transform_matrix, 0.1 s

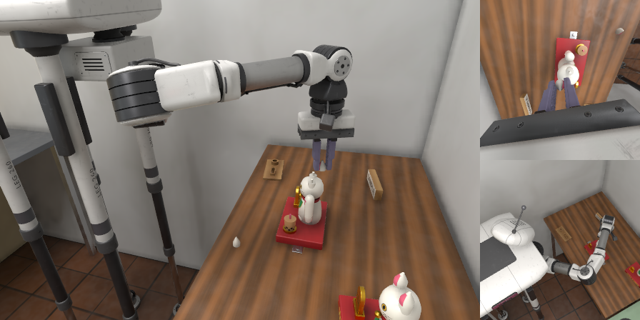R 715 -102 185, 2 -1 -100, -98 -21 -1, 17. Base. Camera 677 -744 531, -21 86 -47, 98 21 -4
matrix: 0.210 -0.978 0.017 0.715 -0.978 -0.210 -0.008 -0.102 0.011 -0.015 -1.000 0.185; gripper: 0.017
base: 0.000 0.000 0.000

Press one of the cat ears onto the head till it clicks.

matrix: -0.050 -0.999 0.010 0.700 -0.999 0.050 -0.005 -0.085 0.004 -0.010 -1.000 0.185; gripper: 0.000
